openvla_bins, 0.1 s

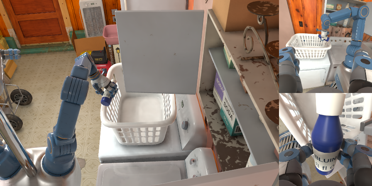R -167 -1 1427, 47 70 53, 81 -9 -58, 43, tips 0 -32 115, 15 34 117, -15 34 117. L -663 -170 1372, 98 18 -5, -14 53 -84, 115, tips 0 72 116, 15 -71 117, -15 -71 117. Camera 1332, -7 -74 -67

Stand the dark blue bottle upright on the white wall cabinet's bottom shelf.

132 135 111 133 136 126 63 128 128 128 128 128 128 128 128 128 128 128 128 128 128 128 255 128 128 128 128 128 128 128 128 128
